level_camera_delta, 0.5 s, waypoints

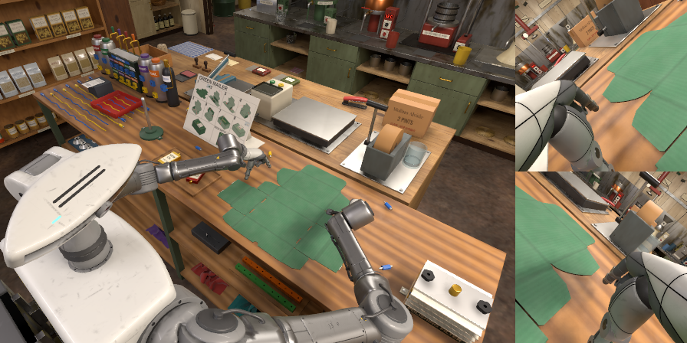R 351 902 759, 6 99 12, 42 -14 90, 71, tips 9 -10 133, 17 108 136, 7 47 80, -11 43 71. L 9 905 1047, 11 99 8, -81 14 -57, 73, tips 9 10 133, 16 -111 135, 7 -47 80, -11 -43 71. Base. Camera 935, 0 65 76, 100 0 0

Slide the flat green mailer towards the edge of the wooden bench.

R472514469500500500501t500500500i500505499m500500500r500500500 L471511465501500500499t500500500i500498500m500500501r500500500 B500500500
